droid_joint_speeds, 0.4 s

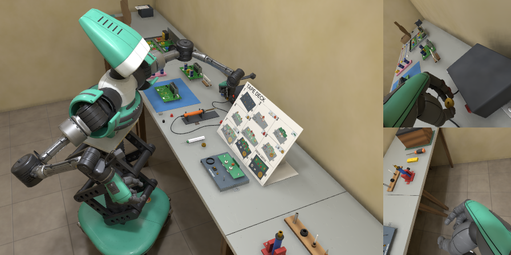R joints 139 128 -101 128 94 -84 80, 362 -421 201, 32 73 -61, 54 -66 -52, 15, tips 15 26 124, 15 68 125, 7 44 74, -10 41 66, -22 39 59. L joints 103 70 -101 92 70 -114 147, 451 488 66, 0 2 -100, 61 -80 -1, 15, tips 14 -31 124, 24 -60 125, 6 -61 125, -10 -41 59, -21 -41 53. Torso joints 193. Base. Camera 782 -1163 1096, -25 76 -60, 95 32 2

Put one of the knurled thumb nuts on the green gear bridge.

[0.02, 0.01, -0.01, 0.00, -0.01, -0.02, 0.00, 0.84, 0.000, 0.000, 0.000, 0.000, 0.000, 0.000, 0.000, 0.000, 0.000, 0.000, 0.000, 0.000, 0.000, 0.000, 0.000, 0.97, 0.12, -0.77, 0.43, 0.17, -0.06, -0.14, 0.99, 0.000, 0.000, 0.000, 0.000, 0.000, 0.000, 0.000, 0.000, 0.000, 0.000, 0.000, 0.000, 0.000, 0.000, 0.000, -0.001, 0.000, 0.000, 0.000]
